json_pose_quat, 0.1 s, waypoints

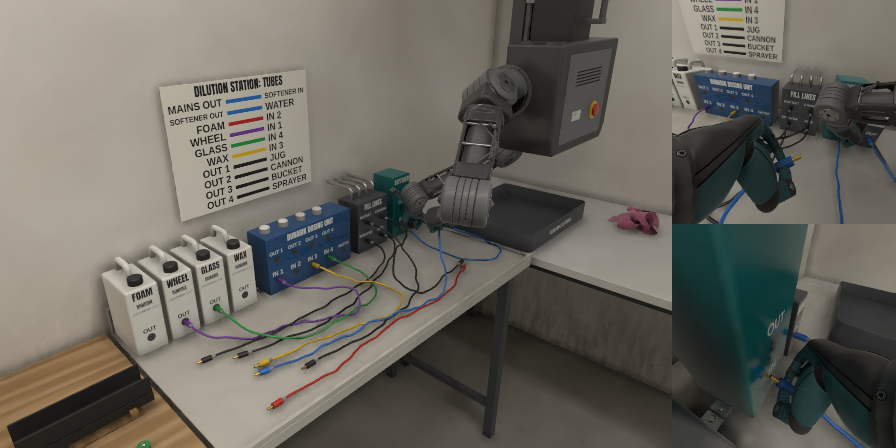R 492 0 28, 38 15 -91, 11 -99 -11, 0, tips 19 37 105, 19 59 107, 6 45 63, -10 44 56. L 234 146 163, 31 -52 -80, -86 -51 -1, 2, tips 19 -34 106, 19 -57 107, 6 -45 62, -10 -44 55. Base. Camera -599 1339 789, 68 -62 -39, -68 -73 -3
{"right": {"position": [0.492, 0.000, 0.028], "rotation": [0.067, -0.977, -0.045, -0.196], "gripper": 0.000, "thumb": [0.019, 0.037, 0.105], "index": [0.019, 0.059, 0.107], "middle": [0.006, 0.045, 0.063], "ring": [-0.010, 0.044, 0.056]}, "left": {"position": [0.234, 0.146, 0.163], "rotation": [0.154, 0.822, -0.472, 0.278], "gripper": 0.002, "thumb": [0.019, -0.034, 0.106], "index": [0.019, -0.057, 0.107], "middle": [0.006, -0.045, 0.062], "ring": [-0.010, -0.044, 0.055]}, "base": [0.000, 0.000, 0.000]}

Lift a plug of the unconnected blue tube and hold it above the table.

{"right": {"position": [0.493, 0.000, 0.029], "rotation": [0.065, -0.978, -0.042, -0.195], "thumb": [0.022, 0.057, 0.094], "index": [0.023, 0.040, 0.095], "ring": [-0.010, 0.044, 0.055]}, "left": {"gripper": 0.000, "thumb": [0.020, -0.042, 0.102], "index": [0.020, -0.049, 0.103]}, "base": [0.000, 0.000, -0.001]}
